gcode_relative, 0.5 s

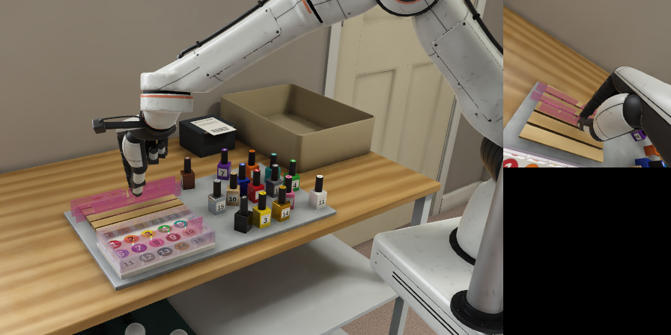R 502 560 83, 9 2 -100, 99 8 9, 0, tips 22 56 176, 24 74 178, 9 61 97, -14 57 87, -30 57 78. Camera -487 717 593, 83 -35 -43, -37 -93 4

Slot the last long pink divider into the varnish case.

G91 G1 X-18.8 Y-1.2 Z14.2 A0.0 B0.0 C0.0 S0.3
M100 (thumb) 0.1 1.1 -0.3
M100 (middle) 0.0 1.2 -4.7
M100 (ring) -0.3 1.4 -5.0
M100 (little) -0.8 1.5 -4.1
